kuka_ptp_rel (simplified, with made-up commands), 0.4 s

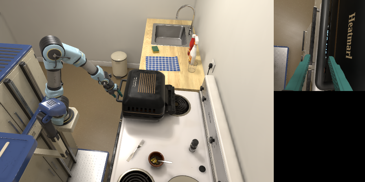R joints 72 7 16 142 15 10 107, 393 -452 145, 27 -27 -92, 0 -96 28, 42. Torso joints 750. Camera -516 -683 1144, 70 7 -71, 11 -99 0

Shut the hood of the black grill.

PTP_REL {A1 0.88, A2 -4.26, A3 -0.05, A4 -0.06, A5 1.11, A6 4.41, A7 -1.16}
